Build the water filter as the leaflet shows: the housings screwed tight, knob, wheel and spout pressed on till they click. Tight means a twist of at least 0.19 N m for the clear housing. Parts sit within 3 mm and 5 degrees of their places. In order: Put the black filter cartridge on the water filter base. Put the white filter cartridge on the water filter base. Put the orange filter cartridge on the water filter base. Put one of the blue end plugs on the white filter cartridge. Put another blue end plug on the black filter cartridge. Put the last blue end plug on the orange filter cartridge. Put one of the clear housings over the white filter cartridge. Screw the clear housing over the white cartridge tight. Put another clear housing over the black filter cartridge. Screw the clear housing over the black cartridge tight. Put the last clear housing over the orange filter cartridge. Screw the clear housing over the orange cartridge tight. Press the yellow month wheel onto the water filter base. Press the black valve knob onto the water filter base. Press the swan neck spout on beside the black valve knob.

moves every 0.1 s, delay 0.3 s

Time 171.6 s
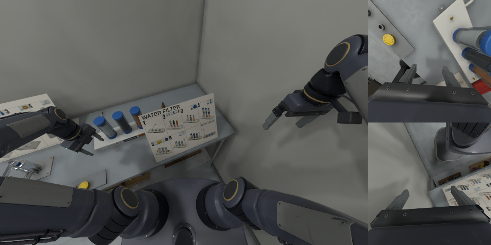C554 R585588309500600500400500493110e564534234 L391642307511599504519493598067e417536251

L473521454497477497500
L474522457497478497500
L478530463498481497500
L484536474498486498500
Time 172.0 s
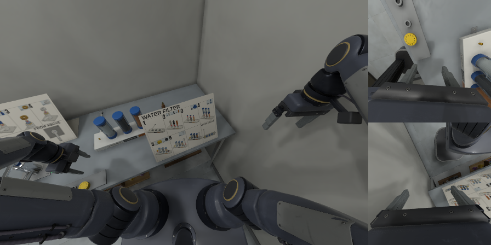C554 R585588309500600500400500493110e564534234 L380650289514599505486497599064e415537252

L492533486499493499497
L497523495499498501497
L500513499500500501497
L501506500500500500497
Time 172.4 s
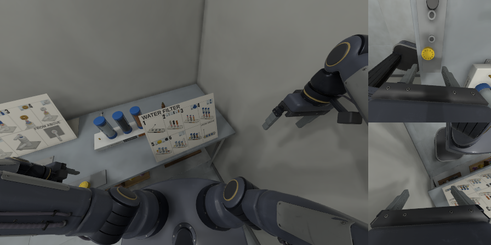C554 R585588309500600500400500493110e564534234 L373663277517598506465500594064e406542257

L501502500500500500500
L501501500
hold
hold
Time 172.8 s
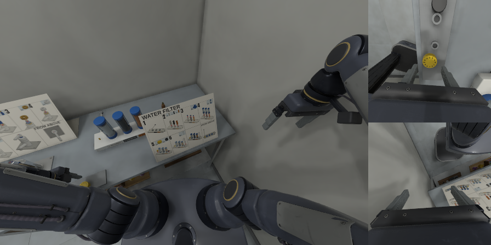C554 R585588309500600500400500493110e564534234 L373667277516598506465500594061e403544258

hold
hold
hold
L501500500
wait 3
L501510500
L501521499
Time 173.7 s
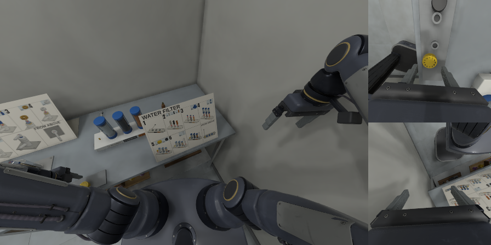C554 R585588309500600500400500493110e564534234 L373668277516598506465500594061e403544258

L501523499
L500517499500500500468
L501509500
hold
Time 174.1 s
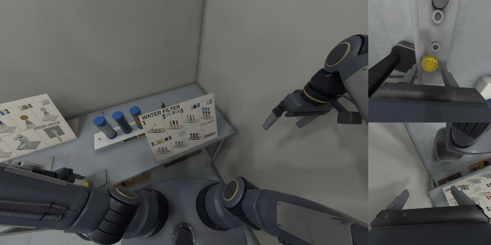C554 R585588309500600500400500493110e564534234 L373674277517598506465500594061e399548260

hold
L500499499
hold
hold
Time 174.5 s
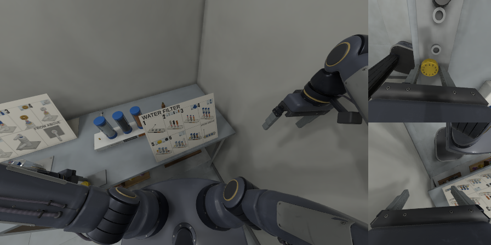C554 R585588309500600500400500493110e564534234 L373677277516598506465500594044e397549261

hold
L500485501
L500471506
L500462519500498500500
L499464534500496500500
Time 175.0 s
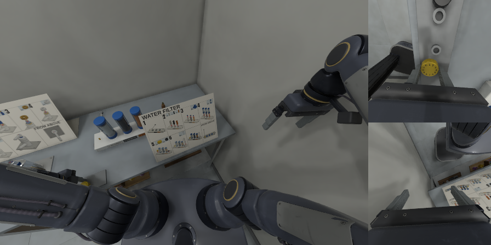C554 R585588309500600500400500493110e564534234 L373673277516598506465500594044e398548261

L497473546500494500500
L497480553500493500500
L497484555500493500500
L497484557500493500500
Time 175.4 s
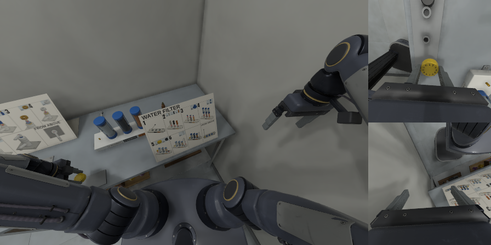C554 R585588309500600500400500493110e564534234 L372661292516599507459500591044e405543260

L497485555500493500500
L497484556501493500500
L497484555501493500500
L497485555501493500500
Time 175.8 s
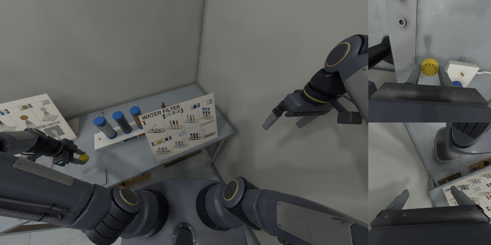C554 R585588309500600500400500493110e564534234 L371655312515599508452501588044e404545267

L497488553500494500500
L497493547500495500500
L499503531501496500500
L500512513501498501500
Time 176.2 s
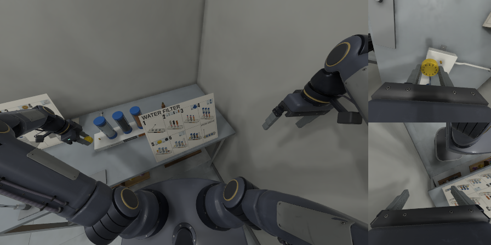C554 R585588309500600500400500493110e564534234 L370650335515598509444501583044e402550277

L500513501
L500508498
hold
L500501499
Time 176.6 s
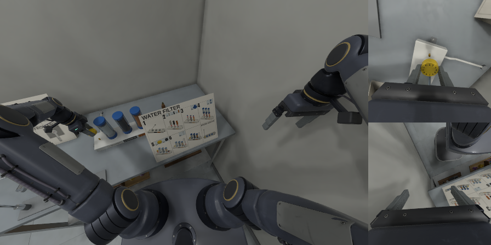C554 R585588309500600500400500493110e564534234 L369653343514599510441500581044e401554283

hold
hold
hold
hold
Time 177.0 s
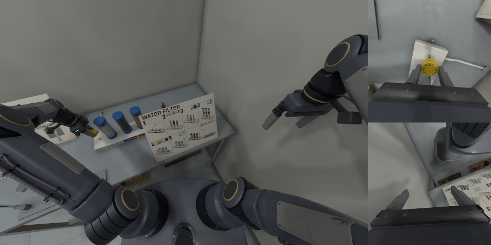C554 R585588309500600500400500493110e564534234 L369654343514599510441500581044e401554284

hold
hold
hold
L501498498
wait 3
L501505499
L501511499
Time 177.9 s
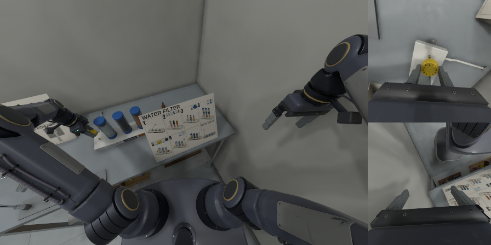C554 R585588309500600500400500493110e564534234 L369654343514599510441500581044e401554284

L502515498
L502515498500500499500
L502514499
L501514499
L501513498
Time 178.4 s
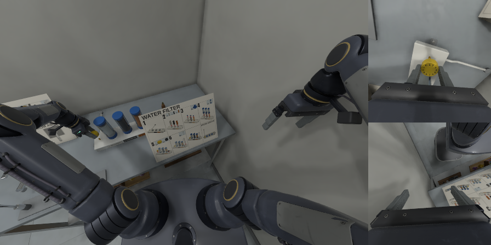C554 R585588309500600500400500493110e564534234 L370659343514598510441500581044e399556285

L501511498500501500500
L501508499500504500500
L501505499500507500500
L501503499500509501500
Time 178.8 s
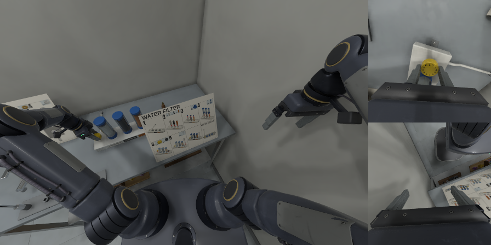C554 R585588309500600500400500493110e564534234 L370664342515598510441501581044e398559287

L501502499500510501500
L501502499500510500500
L501503498500510499500
L501504498500510499500
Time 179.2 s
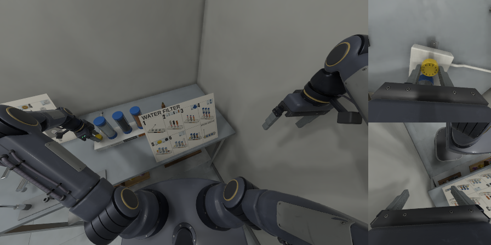C554 R585588309500600500400500493110e564534234 L370667342515599508449500586044e397560288

L501503498500509500500
L501501498500506500500
hold
hold
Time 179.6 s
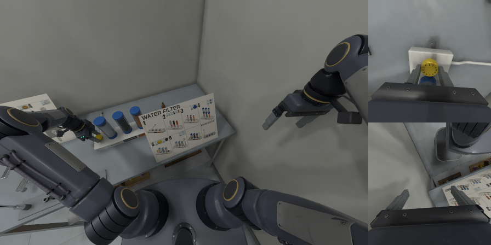C554 R585588309500600500400500493110e564534234 L370668342517598506462500592044e395562288

L501504499
L501508499
L501511499
L501513499
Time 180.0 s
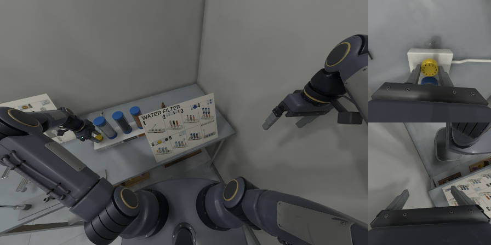C554 R585588309500600500400500493110e564534234 L370669342517598506466500594044e395563288

L502516499
L502519499
hold
L502516499499501500500
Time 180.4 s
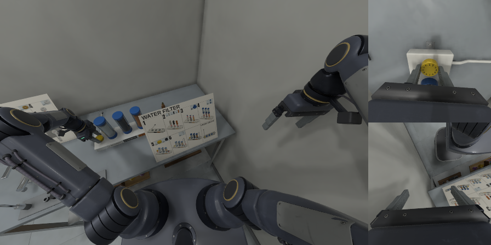C554 R585589309500600500400500493110e563534235 L369670343516598506465500594044e394564290

hold
hold
L501506498
L500499498
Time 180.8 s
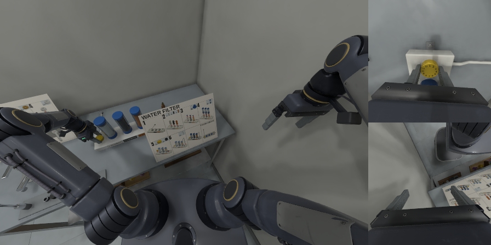C554 R585589309500600500400500493110e563534235 L369671343516599506465500594044e394564290

L500498498
L500497498
hold
hold
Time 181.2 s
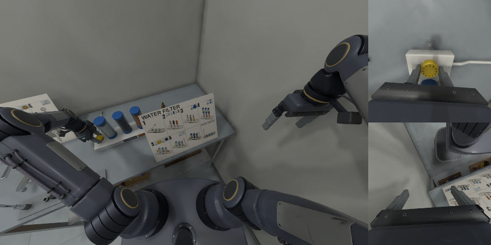C554 R585588309500600500400500493110e564534234 L370671342516598506466500594044e395563289

hold
L501497499499500500517
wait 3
L500497498
hold
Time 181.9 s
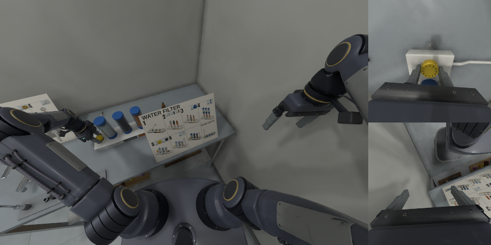C554 R585588309500600500400500493110e564534234 L370671342516598506466500594048e395563289

L501500499500500500500
hold
hold
hold
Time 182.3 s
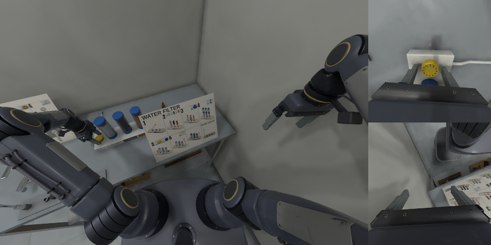C554 R585588309500600500400500493110e564534234 L370671342516599505466501594061e395563289

L500485498
L498470494499499500500
L493460482498497502500
L488463467496494504496
L483477454494491506500
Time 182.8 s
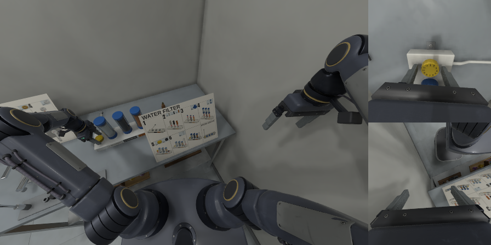C554 R585588309500600500400500493110e564534234 L370667342516599505465501594061e396560287

L481492447493490507494
L479502443493489508500
L478504443493489508500
L478505443493489509500
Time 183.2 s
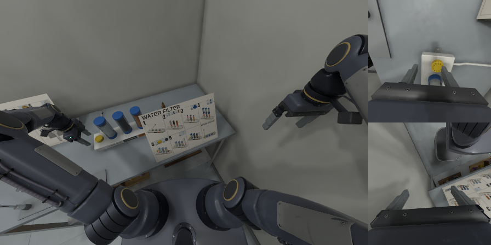C554 R585588309500600500400500493110e564534234 L363655325509600499455505589055e400551278

L479504443493489509496
L479504443494489509500
L478504443494489509497
L478504443494490509500
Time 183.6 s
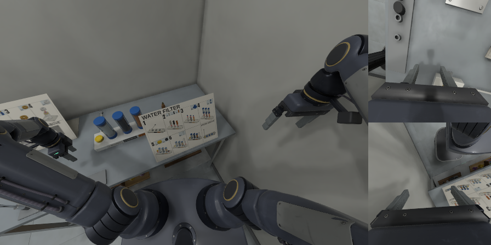C554 R585588309500600500400500493110e564534234 L355657305499600491442506581051e402548271

L479504443495490510500
L480507446496491510500
L482510452496492509500e496504503
L488515468497494505500
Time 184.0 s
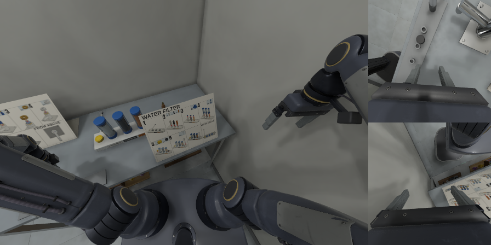C554 R585588309500600500400500493110e564534234 L345659279487597481429504570048e403546267

L495517487
L499513498499500501500
L501507500
L501502500
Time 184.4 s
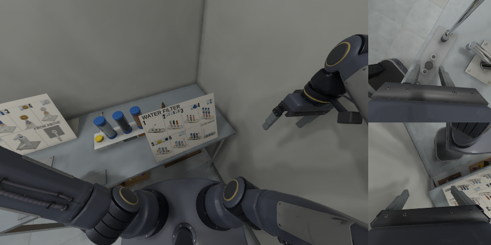C554 R585588309500600500400500493110e564534234 L339665265481595476423500564048e400549269

L501501500
hold
hold
hold
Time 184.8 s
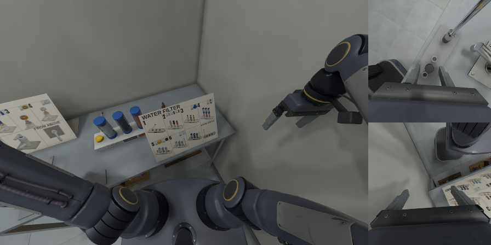C554 R585588309500600500400500493110e564534234 L339667265480595476423500564048e399550271

L500510499
L500520498
L501523499
L501516499501500500465
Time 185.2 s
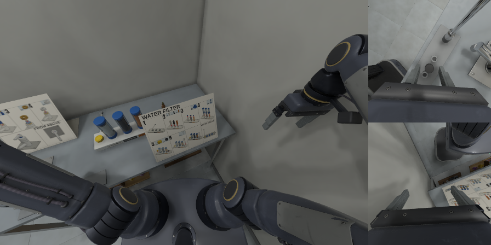C554 R585588309500600500400500493110e564534234 L339669265480595476423500564048e398551271

L501509500
L501504499
hold
hold
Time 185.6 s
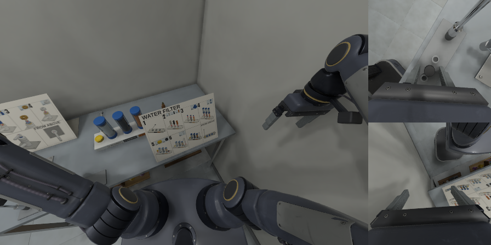C554 R585588309500600500400500493110e564534234 L340676265480595476423500564047e394555274

hold
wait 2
L501485501
L504470503
L514460512
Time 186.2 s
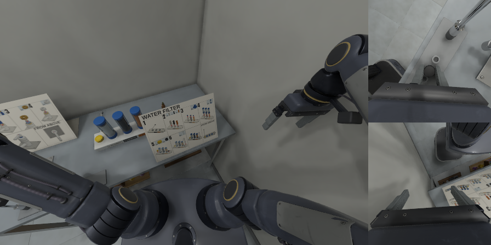C554 R585588309500600500400500493110e564534234 L340676265480595477423500564028e394555274

L525461521
L534466530499501500500
L538472534
L540476536500501500500
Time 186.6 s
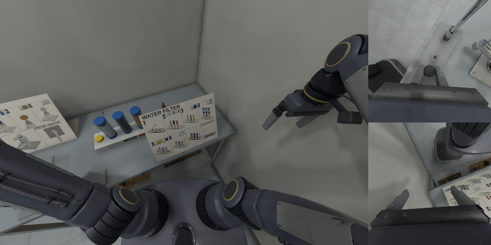C554 R585588309500600500400500493110e564534234 L343665269480595477423499564028e403546269

L540476537
L539477536500501499500
L540477537
L540477536500501500500
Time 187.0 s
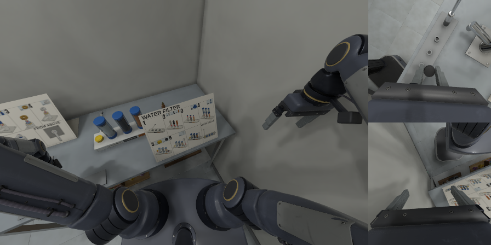C554 R585588309500600500400500493110e564534234 L358653282479595477424499565028e413539264

L539477536500501500500
L540477536500502500500
L540478537
L540480537
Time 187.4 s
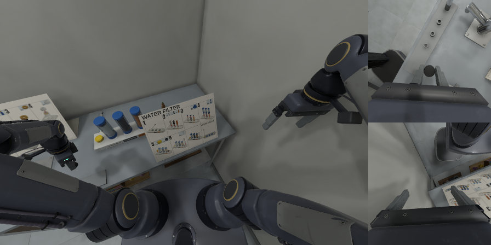C554 R585588309500600500400500493110e564534234 L376643299479595477425500566028e418537261

L540483537500501499500
L541485537
L542485539
L542487538500501500500
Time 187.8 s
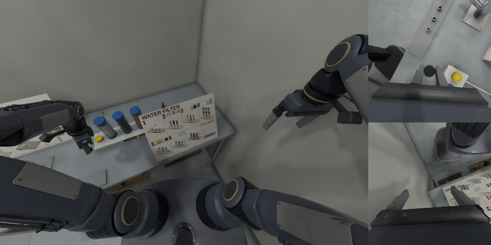C554 R585588309500600500400500493110e564534234 L392635314479595477426500567028e420536264

L542488538
L542490538501502500500
L541492538
L542493538
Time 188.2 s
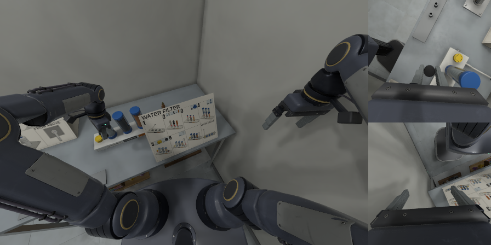C554 R585588309500600500400500493110e564534234 L409629330479595477427500569028e424538274

L541493538500501500500
L543493539
L542494538500501500500
L542498538
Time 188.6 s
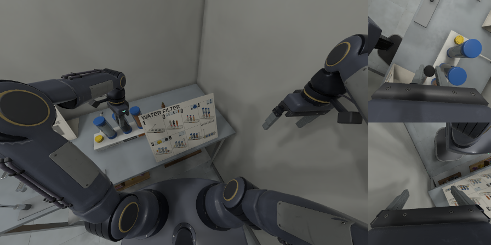C554 R585588309500600500400500493110e564534234 L424627344478595478428500569028e430541287

L541504538501501500500
L537518534
L530532527501501500500
L519545518
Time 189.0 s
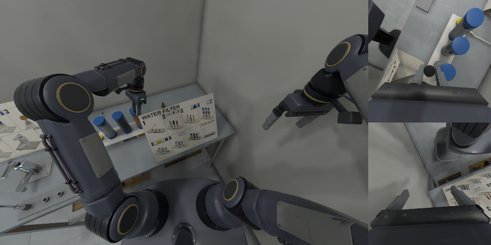C554 R585588309500600500400500493110e563534234 L442625361478595478429500570028e440549302

L509552509500501499500
L502555502
L500552499
L499540499501500500500
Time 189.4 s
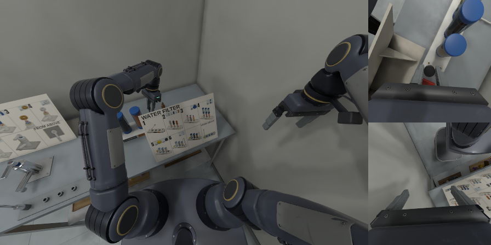C554 R585588309500600500400500493110e563534234 L453639371477595478430499571028e447559313

L499528499
L499515499
L499507499
hold
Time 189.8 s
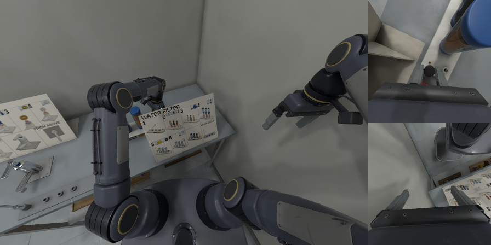C554 R585588309500600500400500493110e563534234 L453660371478595478430500572028e447565318

L500501499
hold
hold
hold
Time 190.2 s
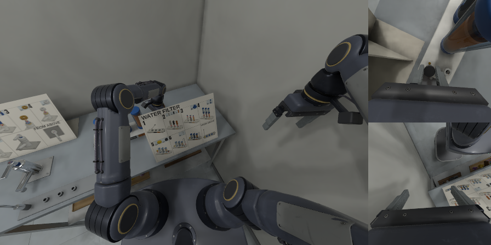C554 R585588309500600500400500493110e563534234 L453662371478595479430500572028e447566318

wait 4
L499499499
hold
hold
L493503493
L489506488
L490507489
L496507495500499500500
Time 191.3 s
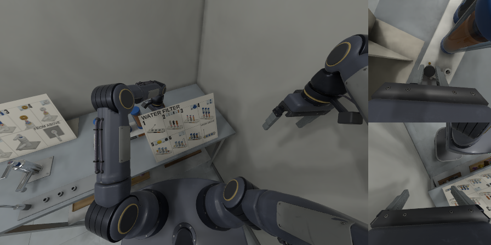C554 R585588309500600500400500493110e563534234 L453662371478595479430500572028e447566318

L499506498500496500500
L500505499500493500500
L500503499500491500500
L500503499500490500500
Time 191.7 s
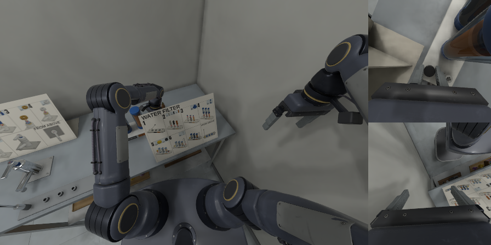C554 R585588309500600500400500493110e563534234 L450665368478595478430500571028e446566318

L500503498500490500500
L500503498500490500500
L500504498500490500500
L500504498500491500500
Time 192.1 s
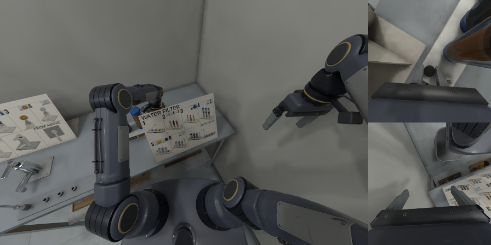C554 R585588309500600500400500493110e563534234 L450667368481595476421500561028e445567319

L500502498500494500500
hold
hold
L499504498
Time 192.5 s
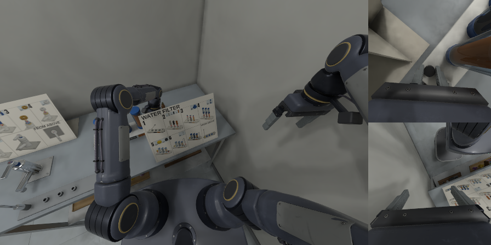C554 R585588309500600500400500493110e563534233 L450668368484595474414500550028e445568320

L499508498
L498511497
L498513497
L498516497500500499500
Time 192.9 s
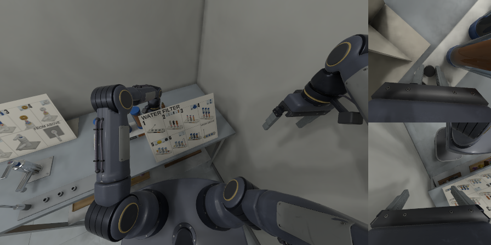C554 R585588309500600500400500493110e563534234 L450669368485595473413500549028e445569320

L498519496
hold
L498516496500501500500
hold
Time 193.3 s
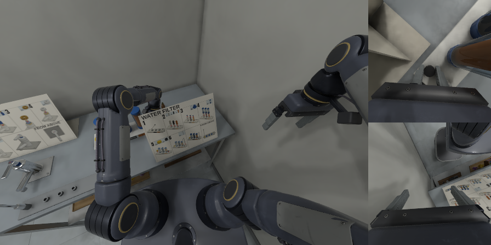C554 R585588309500600500400500493110e563534235 L450671369486596474413500549029e445570321

hold
L498506497499501501500
L499499498498500501500
L499498498
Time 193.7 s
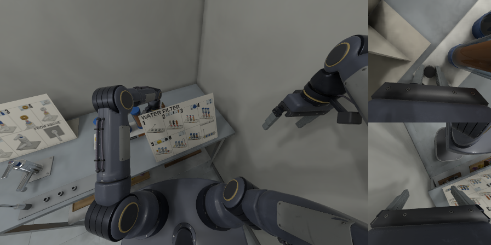C554 R585588309500600500400500493110e563534234 L450671369485596475413500549028e445570321

hold
hold
hold
hold
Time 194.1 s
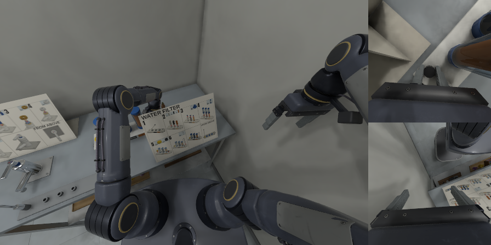C554 R585588309500600500400500493110e563534234 L450671368485595474413500549028e445570320

L499498498499501500517
hold
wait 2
L500499500500500500500
hold
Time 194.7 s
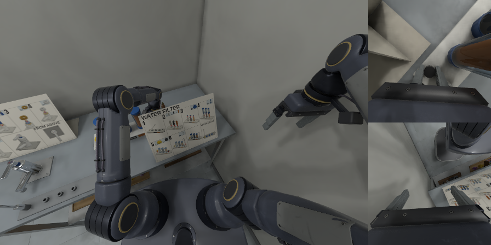C554 R585588309500600500400500493110e563534233 L450671368485595473413500550045e445569320

hold
hold
L500485499
L500468499
L500452499
